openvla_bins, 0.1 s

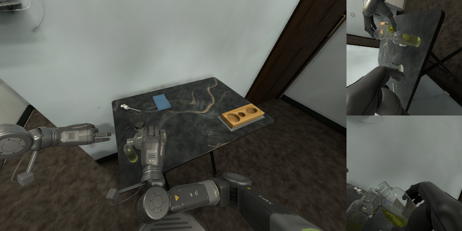R -98 96 465, -17 -14 98, 1 -99 -14, 62, tips 16 9 124, 21 84 125, 4 86 126, -13 86 122, -28 81 109. L -338 100 492, -18 18 97, -97 11 -20, 96, tips 15 11 123, 24 -102 125, 6 -105 125, -10 -40 66, -21 -38 61. Base. Head -3 37. Camera 510, 1 -69 -72

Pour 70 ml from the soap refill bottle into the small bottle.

129 129 129 124 120 135 124 128 128 128 128 128 128 128 128 128 128 128 128 128 128 128 130 121 121 123 122 117 206 128 126 128 128 131 128 128 131 128 128 128 128 128 128 128 128 128 128 128 128
